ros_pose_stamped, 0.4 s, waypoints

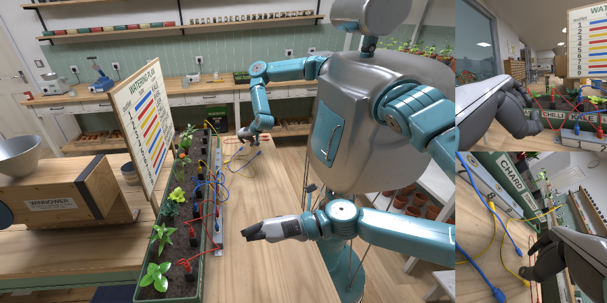R 383 -284 68, -16 -39 -91, 82 -57 10, 17, tips 15 24 124, 15 69 125, 6 43 74. L 443 334 171, 63 -43 -65, -76 -50 -41, 12, tips 17 -28 106, 17 -66 108, 6 -44 74. Base. Camera 481 696 652, 1 -84 -54, -100 3 -7
right_pose: {position: {x: 0.3835, y: -0.2842, z: 0.0677}, orientation: {x: 0.870, y: 0.443, z: -0.164, w: 0.140}}
right_gripper: {position: 0.0170}
right_thumb: {thumb_x: 0.0151, thumb_y: 0.0243, thumb_z: 0.1243}
right_index: {index_x: 0.0154, index_y: 0.0693, index_z: 0.1250}
right_middle: {middle_x: 0.0063, middle_y: 0.0435, middle_z: 0.0741}
left_pose: {position: {x: 0.4430, y: 0.3337, z: 0.1706}, orientation: {x: 0.758, y: -0.498, z: 0.420, w: 0.007}}
left_gripper: {position: 0.0120}
left_thumb: {thumb_x: 0.0172, thumb_y: -0.0279, thumb_z: 0.1063}
left_index: {index_x: 0.0174, index_y: -0.0657, index_z: 0.1077}
left_middle: {middle_x: 0.0060, middle_y: -0.0439, middle_z: 0.0739}
base: {forward: 0.0000, left: 0.0000, turn_left: 0.000}

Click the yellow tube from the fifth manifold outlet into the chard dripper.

right_pose: {position: {x: 0.3868, y: -0.2807, z: 0.0810}, orientation: {x: 0.870, y: 0.443, z: -0.165, w: 0.141}}
right_gripper: {position: 0.0168}
right_thumb: {thumb_x: 0.0152, thumb_y: 0.0245, thumb_z: 0.1243}
right_index: {index_x: 0.0153, index_y: 0.0688, index_z: 0.1249}
right_middle: {middle_x: 0.0062, middle_y: 0.0434, middle_z: 0.0736}
left_pose: {position: {x: 0.4432, y: 0.3340, z: 0.1704}, orientation: {x: 0.758, y: -0.499, z: 0.420, w: 0.007}}
left_gripper: {position: 0.0124}
left_thumb: {thumb_x: 0.0168, thumb_y: -0.0273, thumb_z: 0.1064}
left_index: {index_x: 0.0171, index_y: -0.0657, index_z: 0.1076}
left_middle: {middle_x: 0.0057, middle_y: -0.0440, middle_z: 0.0732}
base: {forward: 0.0000, left: 0.0003, turn_left: 0.000}
